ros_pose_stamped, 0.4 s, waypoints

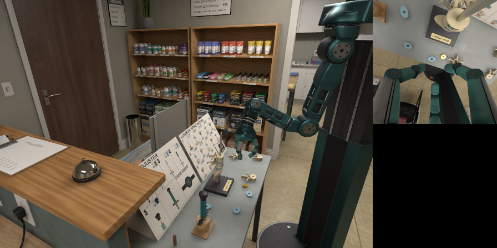R 409 -102 232, 0 -1 -100, -83 -56 1, 48, tips 0 -32 153, 28 16 152, -28 16 153. Base. Camera 966 709 780, -29 -88 -37, -95 32 -3
pose: {position: {x: 0.4088, y: -0.1022, z: 0.2322}, orientation: {x: 0.883, y: -0.470, z: 0.003, w: 0.006}}
gripper: {position: 0.0479}
thumb: {thumb_x: 0.0000, thumb_y: -0.0322, thumb_z: 0.1525}
index: {index_x: 0.0280, index_y: 0.0161, index_z: 0.1522}
middle: {middle_x: -0.0279, middle_y: 0.0161, middle_z: 0.1526}
base: {forward: 0.0000, left: 0.0000, turn_left: 0.000}

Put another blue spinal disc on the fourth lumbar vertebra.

pose: {position: {x: 0.3806, y: -0.0716, z: 0.0707}, orientation: {x: 0.904, y: -0.427, z: 0.000, w: 0.003}}
gripper: {position: 0.0475}
thumb: {thumb_x: 0.0000, thumb_y: -0.0323, thumb_z: 0.1525}
index: {index_x: 0.0276, index_y: 0.0159, index_z: 0.1522}
middle: {middle_x: -0.0282, middle_y: 0.0157, middle_z: 0.1525}
base: {forward: -0.0002, left: 0.0000, turn_left: 0.000}
